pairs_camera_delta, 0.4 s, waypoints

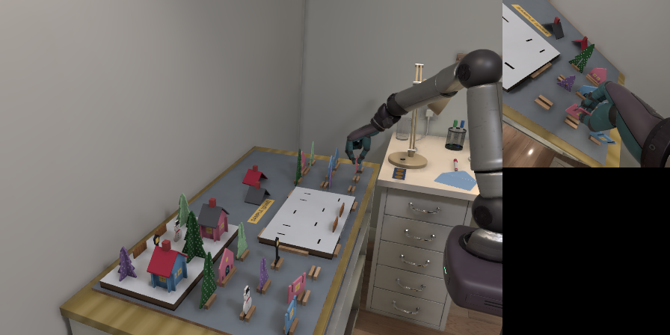R 372 -27 1427, 0 92 40, -95 -13 29, 0, tips 15 39 124, 24 53 125, 6 53 125, -10 40 61, -21 40 55. Base. Camera 631, 0 -92 -39

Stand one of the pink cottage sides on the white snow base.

position x=-67 y=+9 z=-90 rotation rx=-0.1 ry=-18.5 rz=-7.2 grip=+1 thumb thumb_x=+2 thumb_y=+16 thumb_z=-6 index index_x=-2 index_y=-7 index_z=-3 middle middle_x=+0 middle_y=-7 middle_z=-3 ring ring_x=+0 ring_y=+0 ring_z=-3 little little_x=+0 little_y=+0 little_z=-2 | base forward=+0 left=-1 turn_left=+0.0
